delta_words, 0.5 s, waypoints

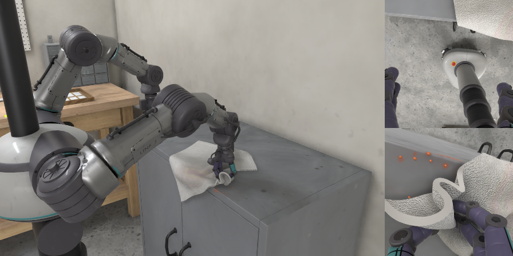R 88 436 774, 5 100 6, -81 1 58, 0, tips 0 -7 95, 8 7 95, -8 1 97. L -129 337 922, 0 100 0, 56 0 -83, 83, tips 0 50 96, 8 -49 97, -8 -49 97. Camera 1351, 0 34 94, 100 1 0

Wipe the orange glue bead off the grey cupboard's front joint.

R right 6 down 2 near 9 tipnear 1t500530472i500475483m500470475 L right 0
